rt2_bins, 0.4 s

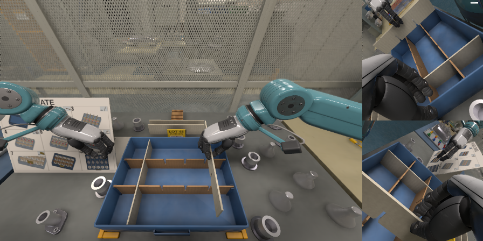R 368 -91 1032, 2 6 -100, 5 100 6, 0, tips 15 39 124, 24 52 125, 6 53 125. L 378 260 1017, -1 0 -100, -7 100 0, 16, tips 15 -31 125, 23 -62 126, 6 -62 125. Base. Head 0 41. Camera 160 0 1350, 75 0 -66, 0 -100 0

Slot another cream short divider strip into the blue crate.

0 122 126 120 128 128 134 255 128 128 128 128 128 128 128 128 128 128 128 128 128 128 128 211 128 128 128 128 128 128 128 128 128 128 128 128 128 128
